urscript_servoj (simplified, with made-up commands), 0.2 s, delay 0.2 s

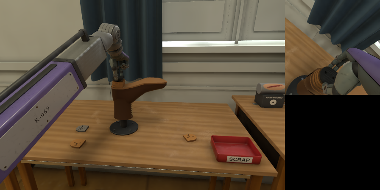R joints 13 113 126 9 -75 -16, 713 -106 278, 3 -3 -100, 100 6 3, 40, tips 16 16 122, 23 71 123, 6 71 122, -8 28 64, -17 31 57. Torso joints 483. Camera -115 -392 513, 91 19 -36, 19 -98 -2
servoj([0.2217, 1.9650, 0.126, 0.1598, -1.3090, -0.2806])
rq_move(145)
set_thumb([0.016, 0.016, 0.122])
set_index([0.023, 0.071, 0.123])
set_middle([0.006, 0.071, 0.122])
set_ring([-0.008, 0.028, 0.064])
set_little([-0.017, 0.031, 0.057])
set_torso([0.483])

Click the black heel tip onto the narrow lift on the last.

servoj([0.2275, 1.9544, 0.125, 0.1757, -1.3036, -0.2814])
rq_move(185)
set_thumb([0.018, 0.043, 0.115])
set_index([0.022, 0.058, 0.120])
set_middle([0.005, 0.059, 0.119])
set_ring([-0.008, 0.029, 0.063])
set_little([-0.016, 0.032, 0.057])
